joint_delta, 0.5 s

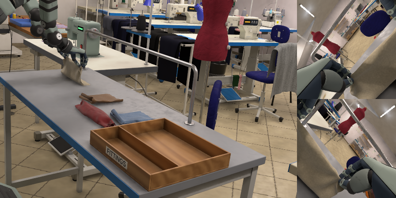R joints 126 -10 27 115 38 39 26, 534 -67 921, 30 0 -95, 95 2 30, 0, tips 13 32 103, 18 43 105, 4 44 104, -11 43 102. L joints 117 19 40 118 42 49 -1, 537 120 923, 31 -1 -95, -95 2 -31, 0, tips 13 -37 103, 18 -47 105, 3 -43 104, -10 -43 101. Torso joints 748. Base. Camera -321 -1731 1354, 59 75 -30, 80 -59 9

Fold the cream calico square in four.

R449503519521553538535500t501508497i499493498m500498499r500500500 L463486495525526535544500t501494498i499506498m500499500r500500500 B500500500
